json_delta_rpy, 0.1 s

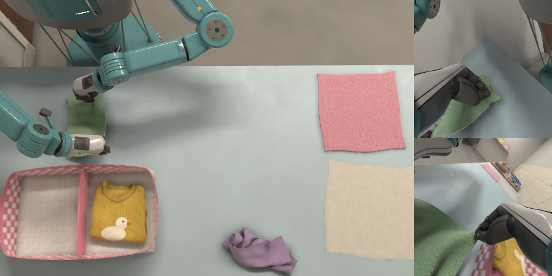R 562 107 856, 0 2 -100, 0 100 2, 0, tips 16 38 125, 20 45 124, 6 49 126. L 381 70 821, 1 -3 -100, -14 99 -3, 0, tips 13 -49 121, 21 -46 123, 4 -56 126. Base. Camera 818 418 2042, -23 0 -97, 1 100 0

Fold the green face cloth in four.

{"left": {"position": {"x": -2.3, "y": 2.2, "z": 5.2}, "rotation": {"roll": 0.2, "pitch": 0.0, "yaw": -1.2}, "grip": 0.01}}
